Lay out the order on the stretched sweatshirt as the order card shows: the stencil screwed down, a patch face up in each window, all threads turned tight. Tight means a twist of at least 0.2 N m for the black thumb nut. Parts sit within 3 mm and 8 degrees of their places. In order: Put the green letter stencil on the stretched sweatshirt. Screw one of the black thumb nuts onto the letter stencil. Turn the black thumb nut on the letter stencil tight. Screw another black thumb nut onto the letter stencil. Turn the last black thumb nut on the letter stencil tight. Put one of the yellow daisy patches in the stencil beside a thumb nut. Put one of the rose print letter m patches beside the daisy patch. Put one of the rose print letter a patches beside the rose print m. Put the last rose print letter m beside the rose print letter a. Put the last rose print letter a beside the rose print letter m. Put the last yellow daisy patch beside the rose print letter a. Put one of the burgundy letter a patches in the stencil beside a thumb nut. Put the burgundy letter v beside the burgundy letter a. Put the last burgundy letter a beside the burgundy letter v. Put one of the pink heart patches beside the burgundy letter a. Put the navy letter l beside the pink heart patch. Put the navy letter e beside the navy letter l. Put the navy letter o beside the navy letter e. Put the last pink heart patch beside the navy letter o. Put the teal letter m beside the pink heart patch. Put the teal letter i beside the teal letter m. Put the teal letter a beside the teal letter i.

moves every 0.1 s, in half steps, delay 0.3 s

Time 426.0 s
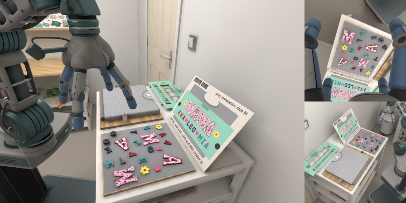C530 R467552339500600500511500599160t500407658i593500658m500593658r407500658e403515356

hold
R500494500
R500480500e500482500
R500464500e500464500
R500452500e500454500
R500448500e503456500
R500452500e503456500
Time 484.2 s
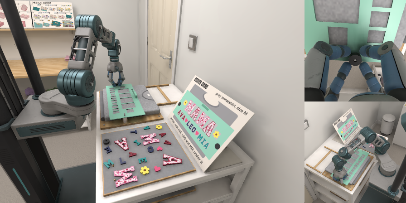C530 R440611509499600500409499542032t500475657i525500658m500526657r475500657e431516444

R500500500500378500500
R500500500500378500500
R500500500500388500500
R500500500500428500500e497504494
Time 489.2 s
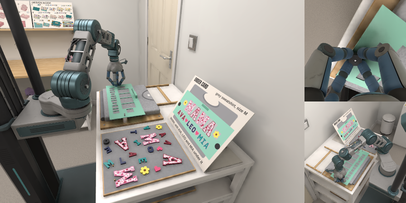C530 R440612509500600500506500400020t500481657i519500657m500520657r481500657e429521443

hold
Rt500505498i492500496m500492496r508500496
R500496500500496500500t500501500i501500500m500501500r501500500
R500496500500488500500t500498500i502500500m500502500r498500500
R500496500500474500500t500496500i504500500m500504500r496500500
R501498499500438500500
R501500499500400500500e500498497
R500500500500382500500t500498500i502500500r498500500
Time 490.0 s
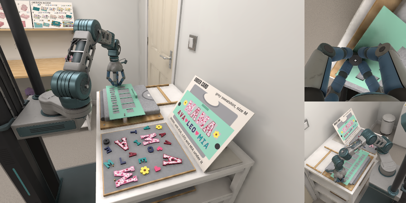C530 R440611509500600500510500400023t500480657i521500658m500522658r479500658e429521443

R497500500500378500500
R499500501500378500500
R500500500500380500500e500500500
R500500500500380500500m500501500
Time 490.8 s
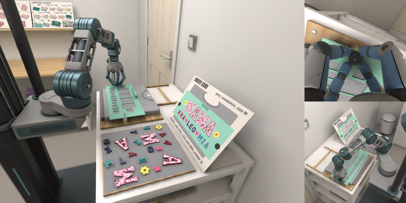C530 R440611509500600500600500493030t500475657i525500658m500525657r475500658e430519443

R500500500499380499500
R500500500499378499500
R500500500500378500500
R500500500500380500500e500500500
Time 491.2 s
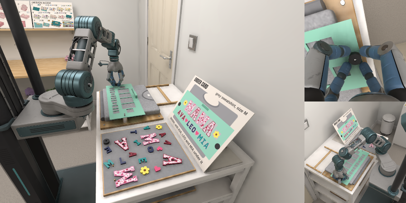C530 R440611509500600500559500580032t500474657i525500658m500526657r475500658e430518443

R500498500500380500500
R499498499500378500500
R500500500500378500500
R500500500499378499500
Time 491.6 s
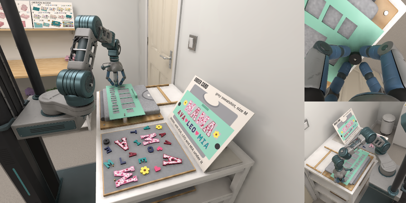C530 R440611509500600500486500599032t500474657i525500658m500526657r475500658e431517443

R500500500499378499500e497502500
R500500500500380500500
R500500497500380500500
R500500500501378499500
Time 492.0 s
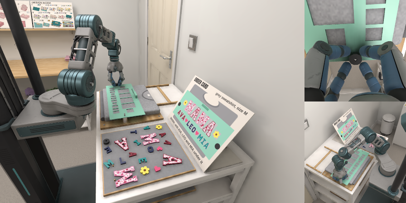C530 R440611509500600500409500541032t500474657i525500658m500526657r475500658e431516444

R500500500500378500500
R500498500500380500500
R500500500500388500500e499502499
R500500500500428500500
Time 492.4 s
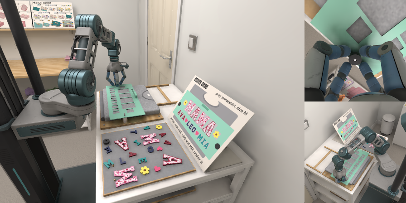C530 R440611509500600500406500466032t500474657i525500658m500526657r475500658e431516444

R500500500500472500500
hold
hold
hold
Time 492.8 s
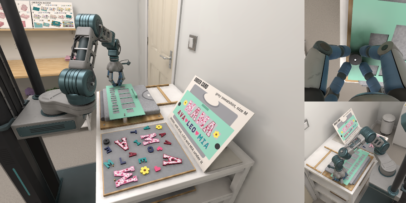C530 R440611509500600499465499406032t500474657i525500658m500526657r475500658e431516444

Rt500504500i495500500m500495500r505500500
hold
R500500500500502500500t500504500i495500500m500495500r505500500
R500500500500504500500t500504500i499500500m500499500
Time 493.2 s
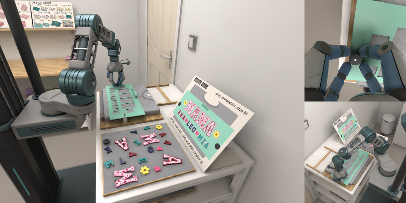C530 R440611509500600500467500406032t500474657i525500658m500525657r475500658e431516445

R500500500500512500500t500504500r500500499
R500500500500526500500t500502499i494500498m500495498r505500498
R501500499500562500500t500505497i487500495m500488495r512500495
R501500499500600500500t500508495i482500491m500482491r517500492
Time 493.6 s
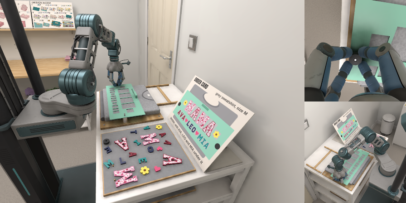C530 R440611509500600500464500407024t500479658i522500658m500522658r478500658e431516444

R500500500500618500500t500509495i483500491m500483491r517500491
R500498500500622500500
R500498500500622500500m500484492e497508494
R500498500500622500500r516500492
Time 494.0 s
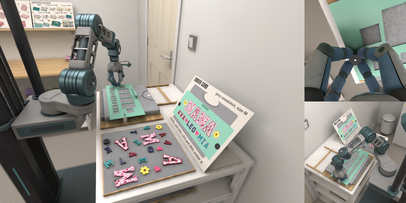C530 R440611509500600500429500429021t500481656i519500658m500520657r480500657e431516444

R500498500500620500500
R500498500500620500500
R500498500500622500500
R500498500500622500500e499506501
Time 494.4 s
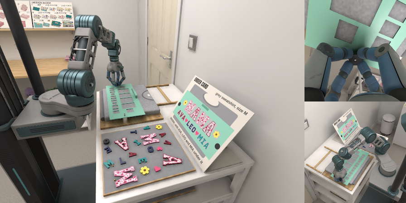C530 R440611509500600500401500511020t500481656i519500657m500520657r481500657e431517444

R501498501500622500500
R501498501500622500500
R501498501500622500500
R501498501500622500500e497508497
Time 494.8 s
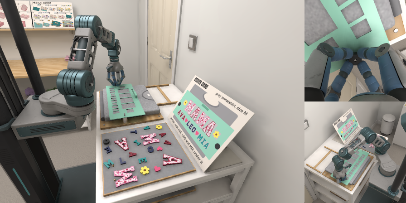C530 R440611509500600500455500589020t500481656i519500657m500520657r481500657e431517444

R500498500500622500500
R500498500501620501500
R501498501501620501500
R501498501500622500500e499506496
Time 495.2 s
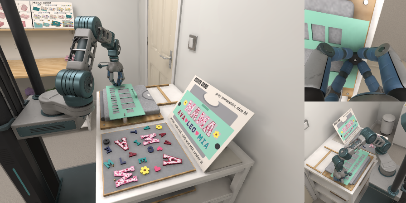C530 R440611509500600500531500595020t500481656i519500657m500520657r481500657e430518444

R500498500500622500500
R500496500500622500500
R500498500500622500500
R500498500500622500500e497506497
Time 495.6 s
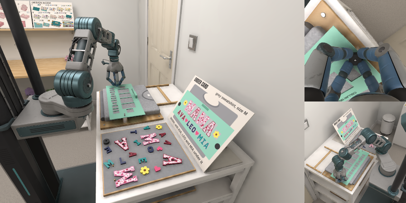C530 R439611509500600500597500525020t500481656i519500657m500520657r480500657e430519443

R501496499500620500500
R501496499500620500500
R500498500500622500500
R500496500501614499500e494510497
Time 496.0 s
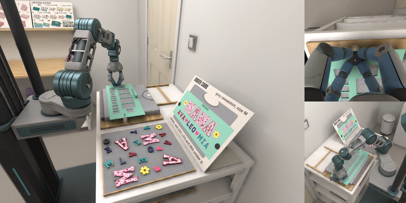C530 R440611509500600500580500440020t500481656i519500657m500520657r480500657e430520443

R500496500501572499500
R500496500500528500500
hold
hold
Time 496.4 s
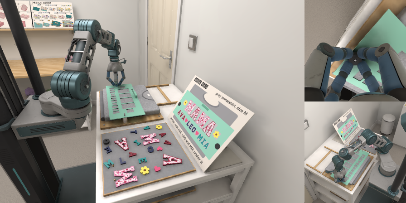C530 R440611509500600500511500401020t500481656i519500657m500520657r480500657e429521443

Rt500506498i487500494m500488495r512500495
R500498500501496499500t500502499i496500498m500496498r504500498
R500498500501488499500t500499500i501500500m500501500r499500500
R500498500500474500500t500497500i503500500m500503500r497500500
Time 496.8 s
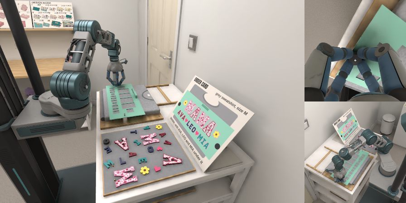C530 R440611509500600499505500400020t500481656i519500657m500520657r480500657e429521443

R500498500500438500500t500497500
R501500499500400500500
R499500499500382500500t500500499r499500499
R500500500500378500500t500501500i503500500m500501500
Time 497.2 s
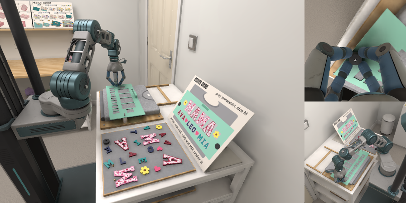C530 R440611509500600500520500402025t500478656i522500658m500523658r478500658e429521442

R500500500500378500500t500499501r498500500e501500501
R501500499500378500500t500498501m500502500
R501500499500380500500t500498501
R500500500499380499500
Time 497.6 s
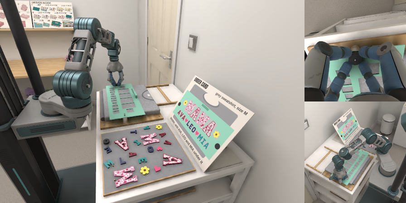C530 R440611509500600501587500451027t500478656i524500657m500524657r476500657e430519443

R499500501499378499500t500499500
R500500500500378500500t500499500e500502500
R500500500500378500500
R499500499500378500500
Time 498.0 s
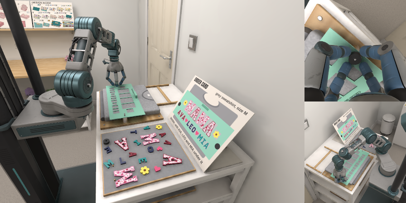C530 R440611509500600500593500537031t500475657i525500657m500525657r475500657e430518443

R500500500500380500500
R500500500499380499500
R500498500499378499500
R500500500500378500500e500502500
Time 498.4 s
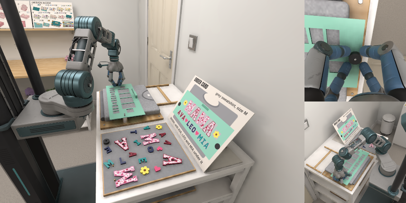C530 R440611509500600500530500595032t500475657i525500657m500525657r475500657e430518443

R500500500500380500500
R499500499500380500500
R499500501500378500500
R500500500500378500500
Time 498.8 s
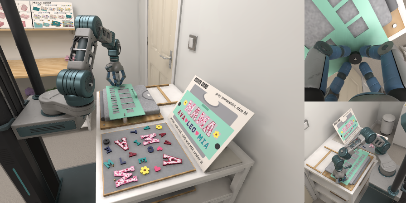C530 R440611509500600500445500583032t500475657i525500657m500525657r475500657e431517444

R501500499501378499500
R500500500501378499500e497502497
R500498500500380500500
R500498500500380500500
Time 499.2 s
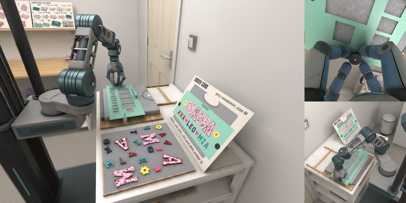C530 R440611509499600500400499509032t500475657i525500657m500525657r475500657e431516444

R500500500500378500500
R500500500501386499500
R499500499501428499500
hold
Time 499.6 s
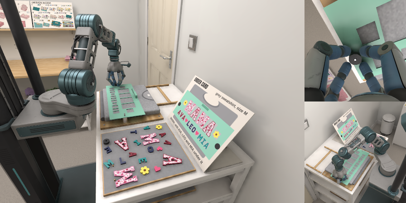C530 R440611509499600500430499429032t500475657i525500657m500525657r475500657e431516444

R500500500500496500500
hold
hold
Rt500505500i495500500m500495500r504500500
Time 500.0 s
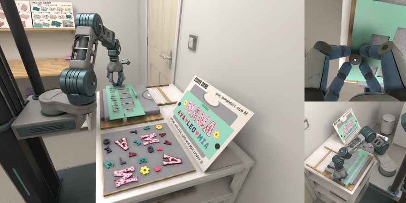C530 R440611509500600500467500406032t500475657i525500657m500525657r475500657e431515444

hold
R500500500500502500500t500505500i495500500m500495500r504500500
R500500500500504500500t500501500m500499500r504500500
R500500500500512500500t500503498i494500497m500494497r505500498
R500500500500526500500t500509496i486500493m500486493r513500494
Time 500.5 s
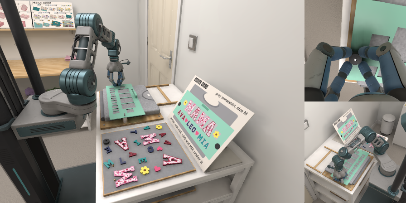C530 R440611509500600500467500406025t500478657i522500658m500522658r478500657e431515444

R500500500500562500500t500514493i478500488m500478488r521500489e497508497
R500500500500600500500t500514493i478500488m500478488r521500488
R500498500500618500500
R500498500500620500500
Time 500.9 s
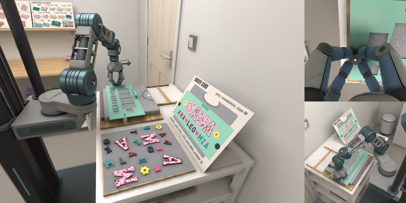C530 R440611509500600500457500409023t500479657i521500657m500521657r479500657e431515444

R500498500500622500500
R500498500500622500500
R500498500500622500500e497510500
R500498500500622500500
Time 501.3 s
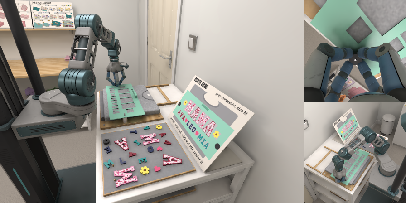C530 R440611509500600500403500477020t500481656i520500657m500520657r480500657e431516444

R500498500501622501500
R500498500501620501500
R500498500500620500500
R500498500500622500500e497510500
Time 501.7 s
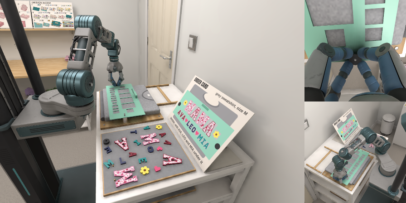C530 R440611509501600500415500553020t500481656i520500657m500520657r480500657e430517444

R501498501500622500500
R500498500501622501500
R501498501501622501500
R501498501500622500500
